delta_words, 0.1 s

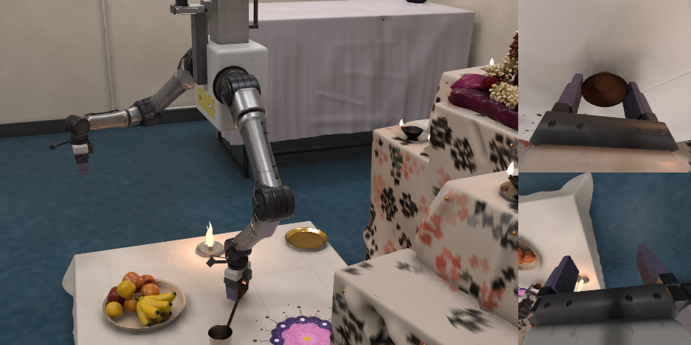R -694 875 2104, 0 100 0, -36 0 93, 94. L -66 1158 1672, -1 100 0, 50 1 87, 64. Base. Camera 1199, 0 39 92, 100 -1 0

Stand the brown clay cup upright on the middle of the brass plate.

R right 1 L right 30 up 18 away 29 cw 2 close 10 B500500500
